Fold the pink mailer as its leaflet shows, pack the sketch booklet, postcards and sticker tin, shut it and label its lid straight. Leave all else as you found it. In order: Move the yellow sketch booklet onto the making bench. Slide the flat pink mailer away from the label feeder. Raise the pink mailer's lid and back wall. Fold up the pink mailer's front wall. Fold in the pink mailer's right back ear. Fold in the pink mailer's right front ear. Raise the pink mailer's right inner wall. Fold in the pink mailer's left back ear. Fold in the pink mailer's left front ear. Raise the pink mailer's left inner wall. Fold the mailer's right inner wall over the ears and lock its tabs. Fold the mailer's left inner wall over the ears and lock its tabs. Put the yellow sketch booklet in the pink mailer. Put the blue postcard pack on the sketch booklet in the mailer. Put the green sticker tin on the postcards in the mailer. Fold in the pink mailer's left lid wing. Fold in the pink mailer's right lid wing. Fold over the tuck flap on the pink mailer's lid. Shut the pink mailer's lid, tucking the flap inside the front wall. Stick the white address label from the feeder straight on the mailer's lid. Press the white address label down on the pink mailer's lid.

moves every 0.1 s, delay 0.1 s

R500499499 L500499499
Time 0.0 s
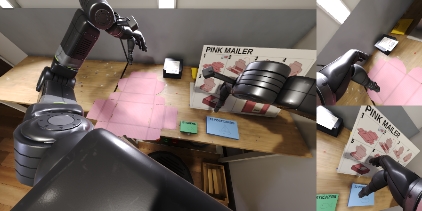C559 R561589312500600500550500586096t515488623i521606624m504606625r487607622l472604602e617546250 L474572365500600500450500413096t515512623i521394624m504394625r487393622l472396602e401567320 E530554

Lt500501499i500498499
Lt500508497i500491496m500495498r500498499
L501498498t499515492i500484491m500490494r500492495l499495497
Lt501520487i500478485m500481487r500485490l499489492
Lt502517486m500481486r500483488l498482484
Lt500510491i500490490m500487490l499487487
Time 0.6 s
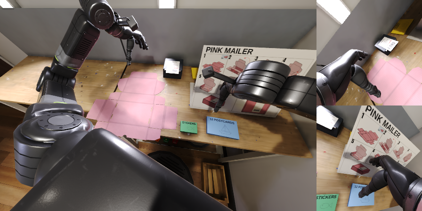C559 R561589312500600500550500586096t515488623i521606624m504606625r487607622l472604602e616546250 L474572365500600500450500413096t515526616i521381618m504384619r487386617l471391599e401567320 E530554

Lt499504495i500495494m500493494r500492494
Lr500494495l499496495
Lm500499499l499497496
B500500494
Ll499497496 B500500479
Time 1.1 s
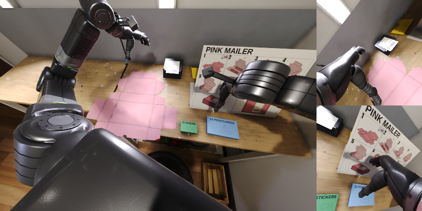C559 R561589312500600500550500586096t515488623i521606624m504606625r487607622l472604602e616546250 L474572365500600500450500413096t515536606i521370607m504370608r487371606l470379588e401567320 E530554

B500500461
B500500449
B500500445
B500500451
B500500464
